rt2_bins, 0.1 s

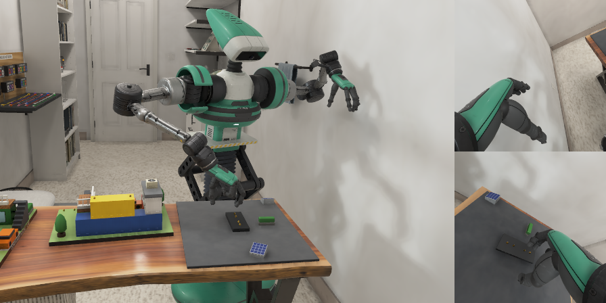R 451 -304 850, -3 1 -100, 55 84 -1, 63, tips 15 8 124, 24 86 126, 6 85 125, -10 40 66, -21 39 59. L 360 328 1126, 0 -1 -100, -100 1 0, 96, tips 15 12 123, 21 -106 124, 4 -106 125, -13 -107 122, -28 -104 102. Base. Camera 1434 -1003 1336, -79 56 -25, 57 82 5

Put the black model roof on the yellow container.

0 131 137 120 128 127 138 88 128 128 128 128 128 128 128 128 128 128 128 128 128 128 128 128 128 128 128 128 128 0 128 128 128 128 128 128 128 128 128 128 128 128 128 128 128 128 128 128
